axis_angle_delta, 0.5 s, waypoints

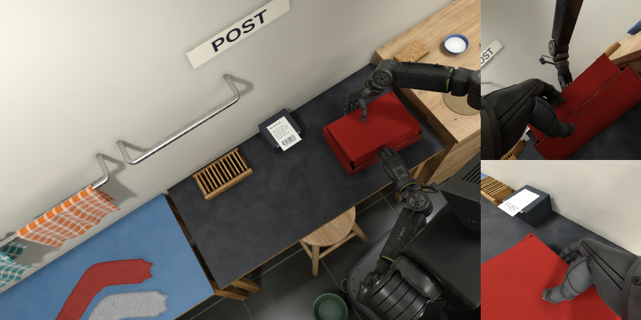R 539 -211 86, -41 51 -76, 90 8 -43, 63, tips 14 2 104, 18 78 105, 3 77 105, -10 73 102, -23 73 92. L 348 -161 101, 58 -22 -79, -73 29 -62, 43, tips 13 -12 104, 18 -67 105, 4 -68 106, -10 -68 102, -23 -69 92. Base. Camera 138 340 1502, 38 -10 -92, -67 -72 -19

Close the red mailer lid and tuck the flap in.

right position: -0.2 0.1 -0.2; rotation: -0.25 -0.94 -0.21 0.1; gripper: 6.0; thumb: -0.2 0.2 0.0; index: 0.0 -0.2 0.0; middle: 0.0 -0.2 0.0; ring: 0.0 0.0 0.0; little: 0.0 0.0 0.0
left position: 0.9 -0.3 2.1; rotation: -0.23 -0.85 0.48 0.1; gripper: 4.4; thumb: 0.0 0.0 0.0; middle: 0.0 0.0 0.0; ring: 0.0 0.0 0.0; little: 0.0 -0.1 0.0
base: 0.0 0.0 0.0
